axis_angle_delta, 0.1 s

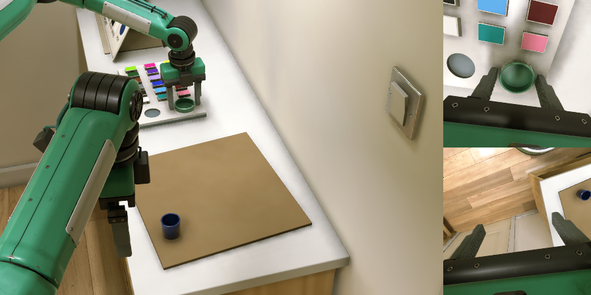R 438 -245 328, 0 0 -100, 0 100 0, 110. L 572 486 32, 0 0 -100, 98 18 0, 64. Camera 505 -909 974, 9 78 -62, 99 -13 -1

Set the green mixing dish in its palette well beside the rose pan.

right position: 0.0 0.0 0.0; rotation: 0.40 -0.91 0.08 0.1
left position: 0.0 0.0 0.3; gripper: 7.0
